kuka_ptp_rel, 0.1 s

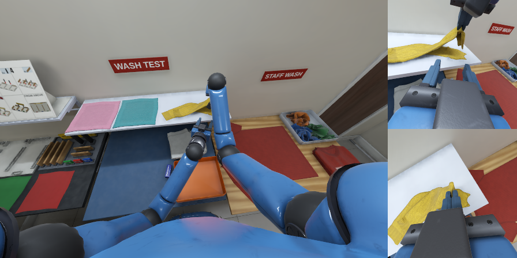R joints -7 40 97 -15 -101 18, 711 -197 1279, 58 -19 -79, -32 -95 0, 4. L joints -41 7 109 -28 -41 26, 572 -124 1216, 91 -38 -18, -39 -92 0, 56. Torso joints 842. Base. Head -6 52. Camera 105 -8 1761, 61 -7 -79, -11 -99 0

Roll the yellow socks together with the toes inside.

R: PTP_REL {A1 0.20, A2 -0.04, A3 0.02, A4 0.11, A5 0.06, A6 -0.14}
R: GRIP(6.6)
L: PTP_REL {A1 -0.17, A2 -0.59, A3 0.68, A4 -0.19, A5 -0.14, A6 0.15}
